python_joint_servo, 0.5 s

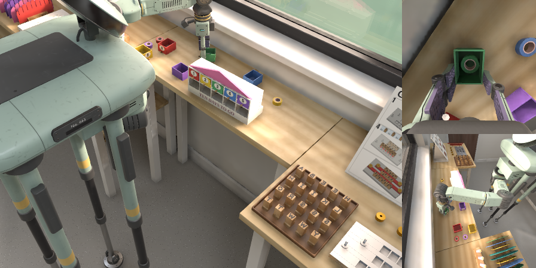R joints -66 113 90 89 66 88 -154, 747 172 941, 4 -4 -100, -75 -66 0, 49. Torso joints 611. Base. Camera -265 -789 1862, 51 48 -71, 70 -71 2
arm.servo_j([-1.155, 1.968, 1.568, 1.546, 1.152, 1.530, -2.684])
arm.gripper.move(0.049)
torso.move(0.611)
base.move(0.000, 0.000, 0.000)

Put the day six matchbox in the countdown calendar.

arm.servo_j([-1.189, 1.981, 1.455, 1.549, 1.125, 1.649, -2.352])
arm.gripper.move(0.045)
